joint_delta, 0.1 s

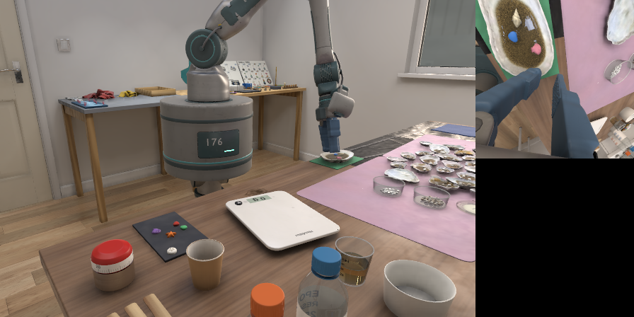R joints -60 41 129 -85 19 -121, 318 345 60, 35 -4 -93, 93 -10 36, 25. Torso joints 206. Base. Camera 1151 -274 346, -90 31 -31, 33 95 0

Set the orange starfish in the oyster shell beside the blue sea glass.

R577471540489492537497 B500500500
